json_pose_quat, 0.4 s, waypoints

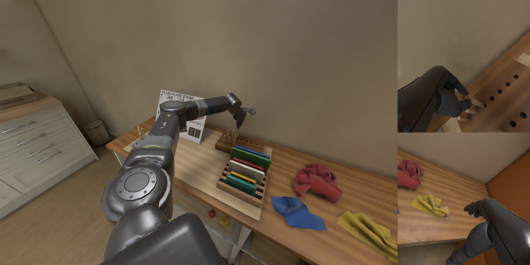R 503 -189 312, 0 0 -100, 100 0 0, 96, tips 15 -12 123, 21 106 124, 4 106 125, -13 107 122, -28 104 102. L 599 543 155, 5 2 -100, -94 -33 -6, 0, tips 15 -36 125, 16 -58 125, 7 -45 63, -10 -43 56, -22 -42 51. Base. Head 60 36. Camera 46 77 612, 40 70 -59, 86 -51 -2
{"right": {"position": [0.503, -0.189, 0.312], "rotation": [0.001, -0.707, -0.707, 0.001], "gripper": 0.096, "thumb": [0.015, -0.012, 0.123], "index": [0.021, 0.106, 0.124], "middle": [0.004, 0.106, 0.125], "ring": [-0.013, 0.107, 0.122], "little": [-0.028, 0.104, 0.102]}, "left": {"position": [0.599, 0.543, 0.155], "rotation": [0.024, -0.816, 0.577, -0.015], "gripper": 0.000, "thumb": [0.015, -0.036, 0.125], "index": [0.016, -0.058, 0.125], "middle": [0.007, -0.045, 0.063], "ring": [-0.010, -0.043, 0.056], "little": [-0.022, -0.042, 0.051]}, "base": [0.000, 0.000, 0.000], "head": [1.041, 0.625]}

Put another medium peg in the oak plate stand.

{"right": {"rotation": [0.000, -0.707, -0.707, 0.001]}, "left": {"position": [0.600, 0.542, 0.149], "rotation": [0.019, -0.819, 0.573, -0.015], "thumb": [0.017, -0.051, 0.120], "index": [0.018, -0.044, 0.120], "ring": [-0.011, -0.042, 0.056]}}
